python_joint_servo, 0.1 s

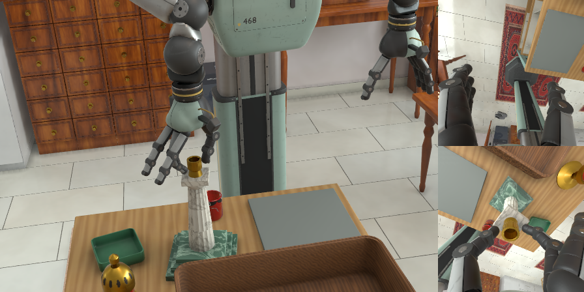R joints 128 40 -134 101 -68 24 -153, 542 -296 255, -1 0 -100, 45 -89 0, 40, tips 0 -30 145, 23 102 129, 0 27 146, -23 102 129. L joints 136 41 -125 125 -69 26 -102, 438 209 299, 0 0 -100, 0 -100 0, 126, tips 0 76 145, 23 -74 147, 0 -74 147, -23 -74 147. Torso joints 792. Base. Camera 1589 -451 849, -87 17 -47, 23 97 -6
right.servo_j([2.234, 0.706, -2.346, 1.760, -1.183, 0.427, -2.669])
right.gripper.move(0.040)
right.move_thumb(0.000, -0.030, 0.145)
right.move_index(0.023, 0.102, 0.129)
right.move_middle(0.000, 0.027, 0.146)
right.move_ring(-0.023, 0.102, 0.129)
left.servo_j([2.376, 0.713, -2.187, 2.183, -1.198, 0.453, -1.772])
left.gripper.move(0.126)
left.move_thumb(0.000, 0.076, 0.145)
left.move_index(0.023, -0.074, 0.147)
left.move_middle(0.000, -0.074, 0.147)
left.move_ring(-0.023, -0.074, 0.147)
torso.move(0.792)
base.move(0.000, 0.000, 0.000)

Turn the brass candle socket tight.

right.servo_j([2.235, 0.706, -2.343, 1.763, -1.185, 0.428, -2.658])
right.gripper.move(0.038)
right.move_thumb(0.000, -0.029, 0.145)
right.move_index(0.023, 0.102, 0.130)
